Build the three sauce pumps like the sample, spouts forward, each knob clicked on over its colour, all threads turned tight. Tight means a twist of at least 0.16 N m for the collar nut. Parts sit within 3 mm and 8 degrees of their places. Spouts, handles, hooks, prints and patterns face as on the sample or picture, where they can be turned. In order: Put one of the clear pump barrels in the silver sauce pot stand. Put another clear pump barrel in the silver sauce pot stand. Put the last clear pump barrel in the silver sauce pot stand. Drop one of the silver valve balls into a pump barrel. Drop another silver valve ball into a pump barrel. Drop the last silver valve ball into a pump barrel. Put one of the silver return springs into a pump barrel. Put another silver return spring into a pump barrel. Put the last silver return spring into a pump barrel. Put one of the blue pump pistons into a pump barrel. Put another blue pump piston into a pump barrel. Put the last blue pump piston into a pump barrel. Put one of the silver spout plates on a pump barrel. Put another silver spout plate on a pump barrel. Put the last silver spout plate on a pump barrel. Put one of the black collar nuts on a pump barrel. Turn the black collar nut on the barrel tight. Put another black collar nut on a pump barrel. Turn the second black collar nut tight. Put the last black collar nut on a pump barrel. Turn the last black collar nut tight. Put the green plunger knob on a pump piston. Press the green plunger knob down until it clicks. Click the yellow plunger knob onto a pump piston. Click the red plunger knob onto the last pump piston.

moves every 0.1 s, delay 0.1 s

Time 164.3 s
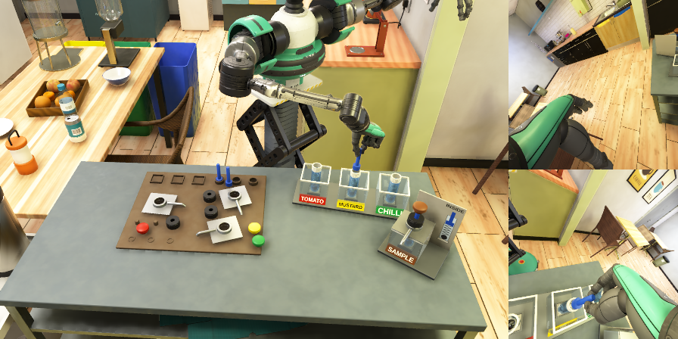C539 R580694508498600498580502560002t515533624i517555626m507545563r490542556l478542551e485637520 L669630623500600500435500576096t515512623i521394624m504394625r487393622l472396602e639639702

R500500500
hold
hold
R499500500
R498500500500500499500
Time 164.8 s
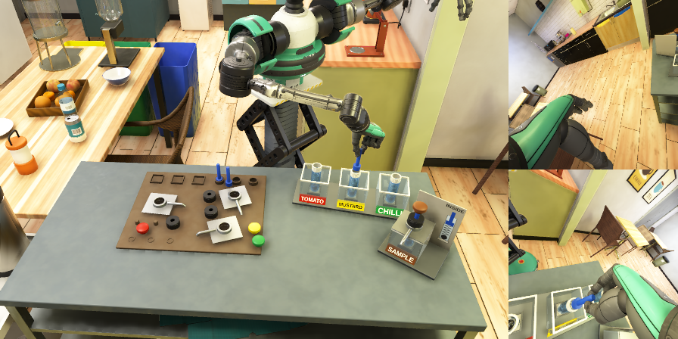C539 R580694508499600498580502560002t515533624i517555626m507545563r490542556l478542551e485637520 L669630623500600500435500576096t515512623i521394624m504394625r487393622l472396602e639639702

R498501499
R499503500501500499500
R500505500
R500506500
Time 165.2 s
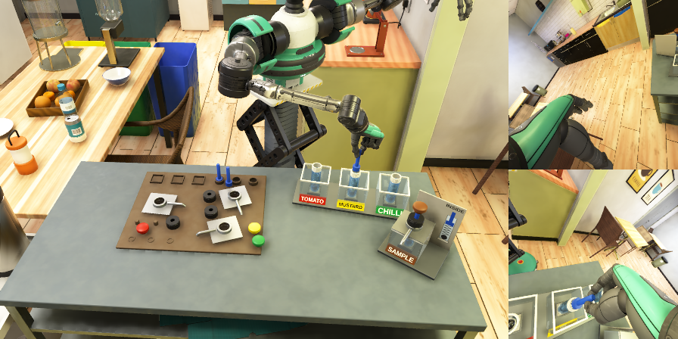C539 R579695508500600499580501560002t515533624i517555626m507545563r490542556l478542551e485638520 L669630623500600500435500576096t515512623i521394624m504394625r487393622l472396602e639639702

R500506500
R499506500
R499506500
R499507500
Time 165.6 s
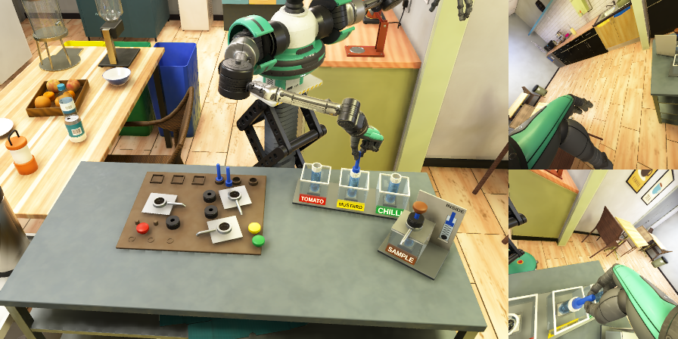C539 R579697508500600499580501560001t515533624i517555626m507545563r490542556l478542551e485639520 L669630623500600500435500576096t515512623i521394624m504394625r487393622l472396602e639639702

R500508500
R500509500
R499510500
R499510500
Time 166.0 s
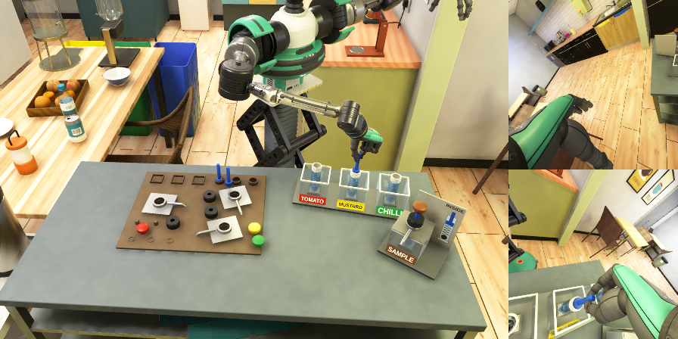C539 R580699508500600499580501560001t515533624i517555626m507545563r490542556l478542551e485640520 L669630624500600499435500576096t515512623i521394624m504394625r487393622l472396602e639639702

R499510500
R500509499
R499509499
R499510500e501499500
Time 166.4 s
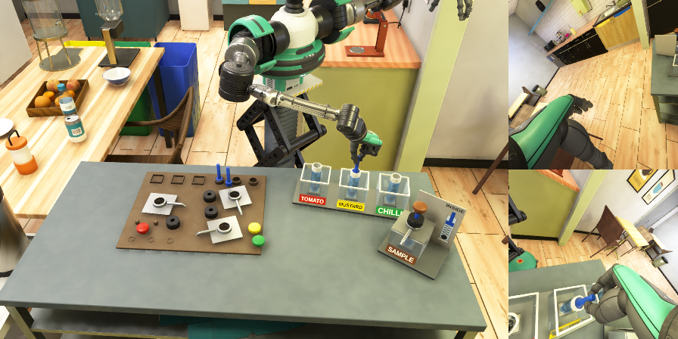C539 R580702508500600499580501560001t515533624i517555626m507545563r490542556l478542551e485641519 L669630624500600499435500576096t515512623i521394624m504394625r487393622l472396602e639639702

R499510500
R499509500
R499510500t503511497r500501500
R499510500
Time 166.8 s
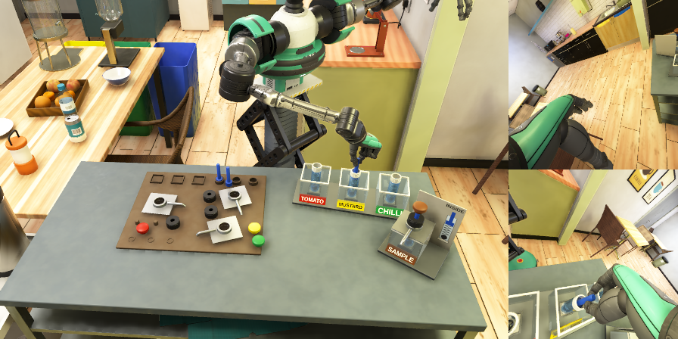C539 R580704508500600499580500560001t515533624i517555626m507545563r490542556l478542551e485641519 L669630624500600500435500576096t515512623i521394624m504394625r487393622l472396602e639639702

R500510499
R500508499
R499506500
R499505500
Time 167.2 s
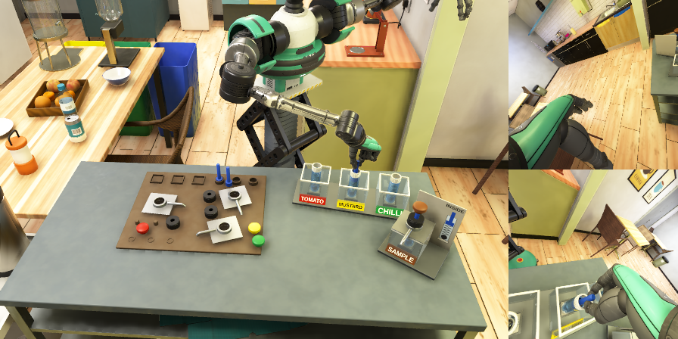C539 R580706508500600499580501560002t516533624i517555626m507545563r490543556l478542551e486642519 L669630624500600500435500576096t515512623i521394624m504394625r487393622l472396602e639639702

hold
hold
hold
R499502500t501506498i501494498
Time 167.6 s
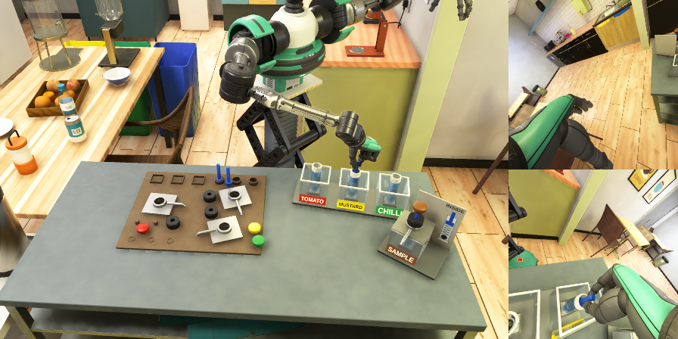C539 R580707508500600499580501560002t516533624i517555626m507545563r490543556l478542551e486642519 L669630624500600499435500576096t515512623i521394624m504394625r487393622l472396602e639639702

R499501500t501500500i500499500
Rt500499500i500501500
R500499500t500498500i500502500
R500493500t500498500i500502500
R499485500t500497500i500503500
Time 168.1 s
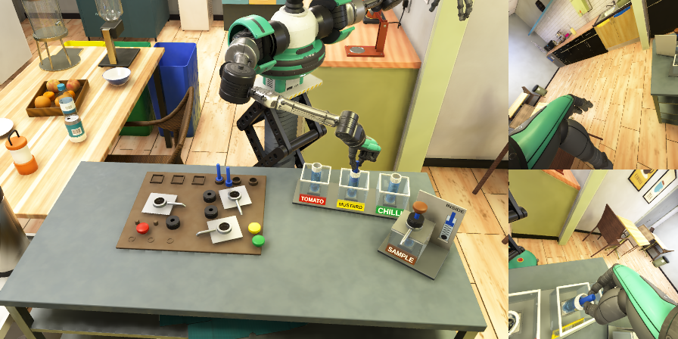C539 R579707508500600499580501560004t516531624i517557626m507545563r490543556l478542551e486642519 L669630623500600500435500576096t515512623i521394624m504394625r487393622l472396602e639639702

R495479501t500492500i499511499m500500503r500498503l500499503
R487479503t499490500i498514499m500500505r500497504
R472485505500499500500t499493500i499511500m500497506r500498506l501498506
R457493507t499498500m499499507r500499503l500499504e459498508
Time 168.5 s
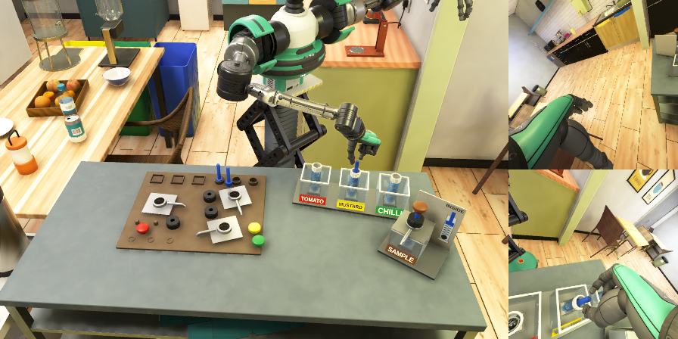C539 R577700508500600499580501560016t516524624i516566625m507545566r490541558l478541553e482640520 L669630623500600500435500576096t515512623i521394624m504394625r487393622l472396602e639639702

R447500509500498500500i500501500m499500506r500500502l500500503e451502513
R443504511r500500502l500500502e448506517
R442508511501498500500
R442510511m500500501r500500502
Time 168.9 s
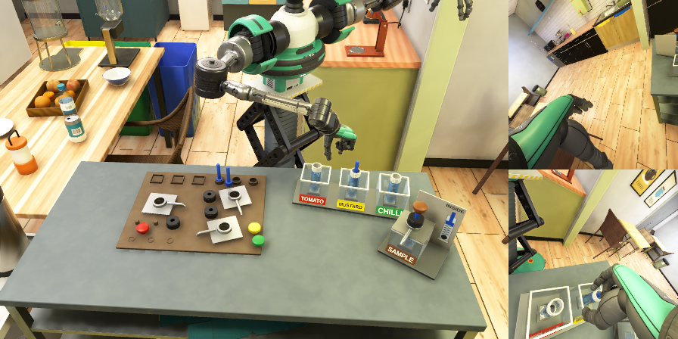C539 R558699511500600498579501561021t515522624i515571625m506543573r490540562l478540557e464640525 L669630623500600500435500576096t515512623i521394624m504394625r487393622l472396602e639639702

R442511511501498501500r500500502l501500501
R442512511500498501500r500500502
R442512510r500500502
R442512510500498501500l500499501
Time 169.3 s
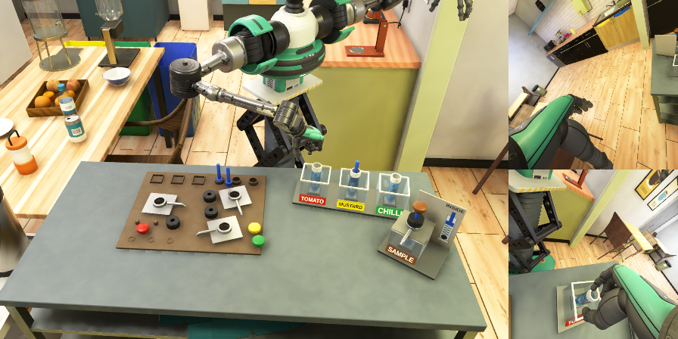C539 R534703515501600498578501563020t515522624i515571625m506543574r490540565l479540559e444646537 L669630623500600500435500576096t515512623i521394624m504394625r487393622l472396602e639639702

R443512510
R443513510501498501500e471513542
R442513510501498500500e475513543
R442513510e479514544
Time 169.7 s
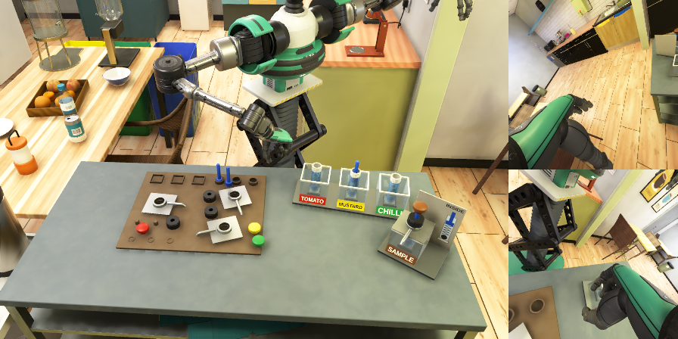C539 R511708519500600498577501564020t515522624i515571625m506543574r490540566l478539560e430651553 L669630623500600500435500576096t515512623i521394624m504394625r487393622l472396602e639639702

R442513510500498501500
R444513510
R449512509
R457511507
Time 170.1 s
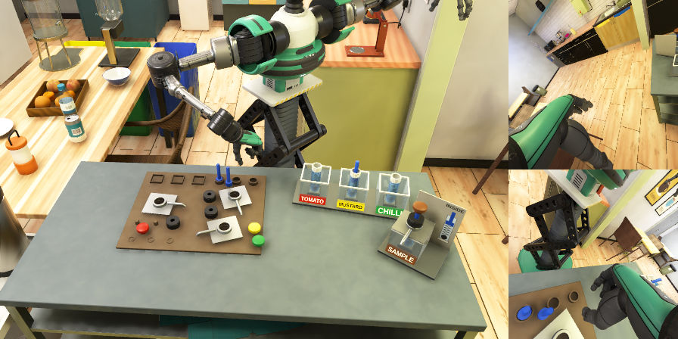C539 R488713523501600498575501566020t515522624i515571625m506543574r490540566l478539560e423655571 L669630623500600500435500576096t515512623i521394624m504394625r487393622l472396602e639639702

R472511504501499501500
R486510502
R495507501
R498504500
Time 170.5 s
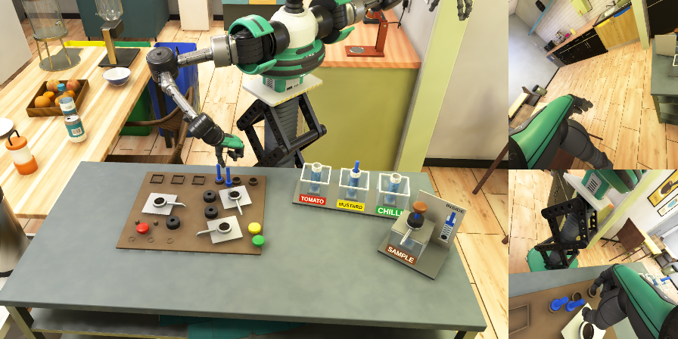C539 R476718525500600499575501567020t515522624i515571625m506543574r490540566l478539560e421655578 L669630624500600500435500576096t515512623i521394624m504394625r487393622l472396602e639639702

R499501500
hold
hold
hold
R500506500t500505500i500496500
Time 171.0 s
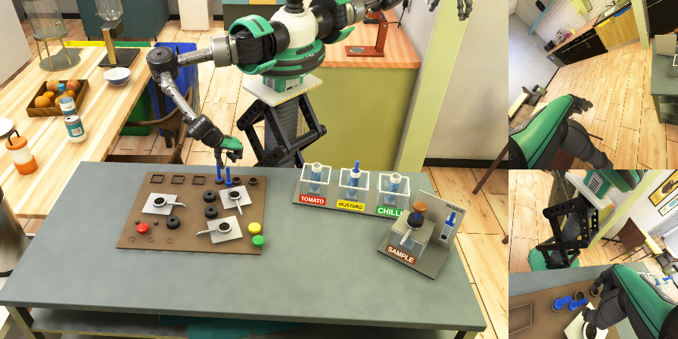C539 R475719526500600499575501567020t515522624i515571625m506543574r490540566l478539560e421655578 L669630623500600500435500576096t515512623i521394624m504394625r487393622l472396602e639639702

R499512499500501499500e501504499
R499516499i500496500e501504498
R499515499t500504500i500495500e501504498
R500512501e500500499
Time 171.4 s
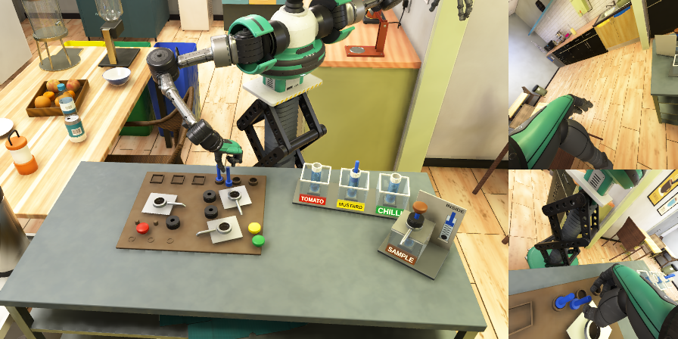C539 R475723525501600499575500566014t515527624i516568625m506543574r490540566l478539560e421656578 L669630623500600500435500576096t515512623i521394624m504394625r487393622l472396602e639639702

R500506500t500504500i500495500e500499499
R500502500t500504500i500495500
Ri500495500
R500500500t500504500i500495500
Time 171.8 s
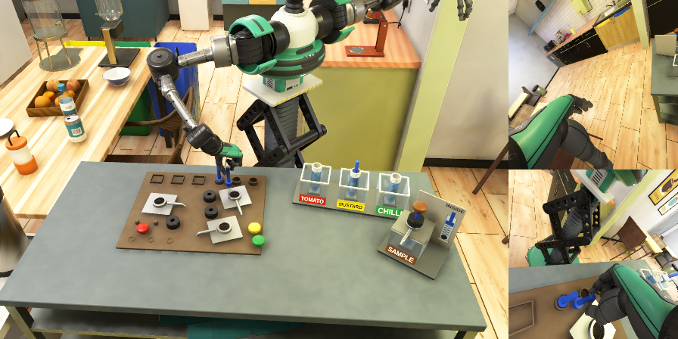C539 R475726525501600499575500566006t515531624i516562626m506543574r490540566l478539560e421656577 L669630623500600500435500576096t515512623i521394624m504394625r487393622l472396602e639639702

Rt499504500i500495500
Rt500504500i501495500
Rt500501499i500498499
Rt501505498i501494497m500500499r500500499l501500499
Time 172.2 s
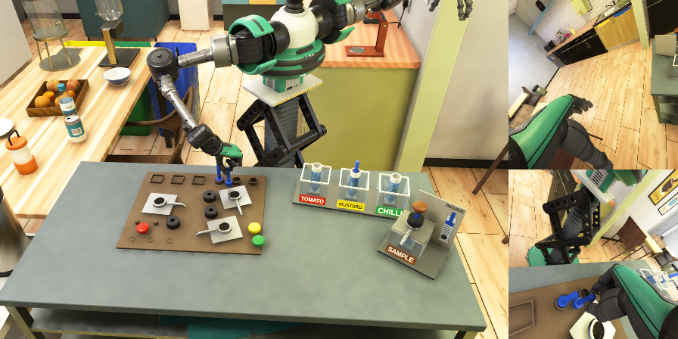C539 R475726525501600499575500566002t515534625i516558626m506543574r490540566l478539560e421656577 L669630623500600500435500576096t515512623i521394624m504394625r487393622l472396602e639639702

Rt501510497i501490496m500500497r500500497l501500497
Rt501512496i502489496
Rt501511497i502490497m500500497r500500497l501500497
R501495500m500500497r500500497l501501497
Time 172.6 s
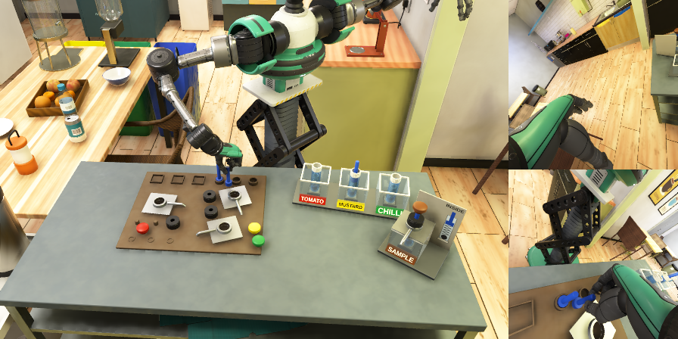C539 R475726525501600499575500566000t515535624i516557625m506544571r490540563l479539557e421656577 L669630623500600500435500576096t515512623i521394624m504394625r487393622l472396602e639639702

R503488499m500500497
R513480496m500500497r500500497l500500498
R528473493m500500497r500501497l500500498
R541469489e507499474
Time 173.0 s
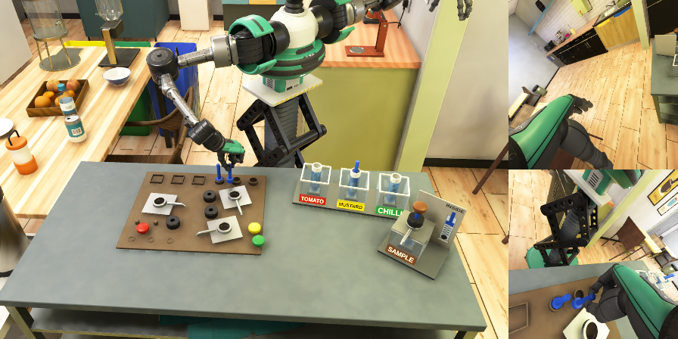C539 R478720524501600499575500566001t515535624i517557625m506544568r490540560l479540554e421656577 L669630624500600500435500576096t515512623i521394624m504394625r487393622l472396602e639639702

R549468488m500500497r500501498l500501498e509499469
R553468488e513496463
R554468489m500500497r500501498e517491459
R554469490500500500500e520490459
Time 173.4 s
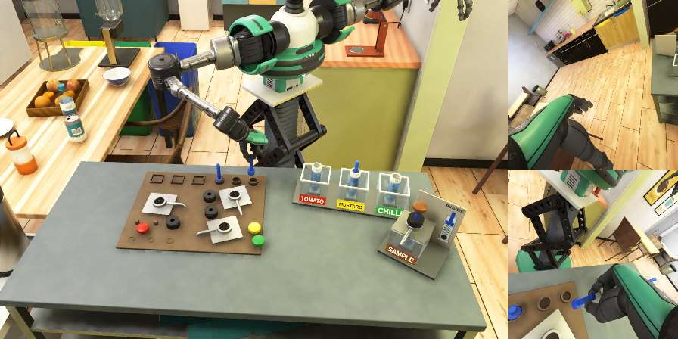C539 R498707520500600499575501566001t515535624i517557625m506544565r490541558l479540552e425655564 L669630623500600500435500576096t515512623i521394624m504394625r487393622l472396602e639639702

R554471491t502510497m500501498l500501499
R555471492499500500500r499501499
R556473493
R557474494
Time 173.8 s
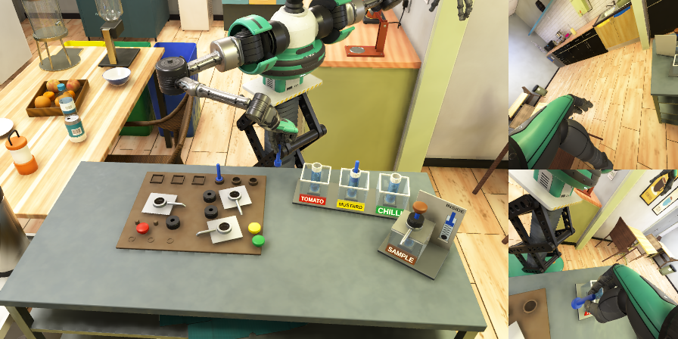C539 R520696516499600498575502566001t516535624i517557625m506545562r490542556l478541551e435649547 L669630623500600500435500576096t515512623i521394624m504394625r487393622l472396602e639639702

R558478495
R554487497
R545500499
R530510499
